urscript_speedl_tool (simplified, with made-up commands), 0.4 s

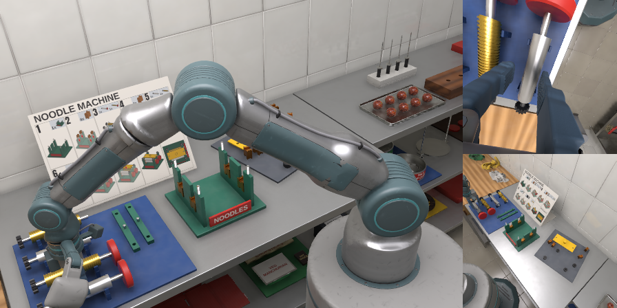R -379 858 724, 0 100 0, 50 0 -86, 44. Base. Camera 928, -3 57 82, 100 5 0

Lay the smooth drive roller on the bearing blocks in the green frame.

speedl(in_tool([0.002, -0.001, 0.063, 0.00, 0.00, 0.00]), a=5)
rq_move(131)
set_base([0.000, 0.000, 0.000])
